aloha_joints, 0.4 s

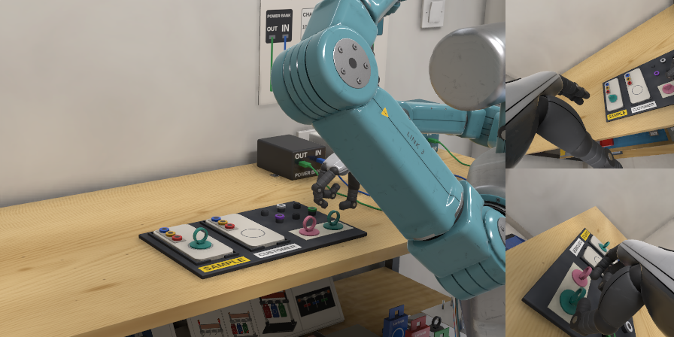R joints 109 62 -80 126 98 -46 -3, 498 -111 890, 10 24 -97, 38 89 26, 20, tips 16 23 106, 17 71 108, 6 43 74. L joints 164 32 -73 104 112 -110 78, 393 115 1167, 0 0 -100, -100 0 0, 96, tips 15 12 123, 21 -106 124, 4 -106 125. Torso joints 111. Base. Camera -90 1168 1373, 49 -83 -28, -86 -52 2
[2.855, 0.556, -1.283, 1.815, 1.948, -1.926, 1.365, 1.00, 0.015, 0.012, 0.123, 0.021, -0.106, 0.124, 0.004, -0.106, 0.125, 1.901, 1.076, -1.392, 2.195, 1.709, -0.801, -0.051, 0.20, 0.016, 0.023, 0.106, 0.017, 0.071, 0.108, 0.006, 0.043, 0.074, 0.111, 0.000, 0.000, 0.000]

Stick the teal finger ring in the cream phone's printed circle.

[2.854, 0.557, -1.283, 1.817, 1.948, -1.925, 1.366, 1.00, 0.015, 0.012, 0.123, 0.021, -0.106, 0.124, 0.004, -0.106, 0.125, 1.874, 1.082, -1.438, 2.205, 1.661, -0.753, -0.056, 0.17, 0.017, 0.026, 0.106, 0.017, 0.068, 0.108, 0.006, 0.043, 0.074, 0.111, 0.000, 0.000, 0.000]
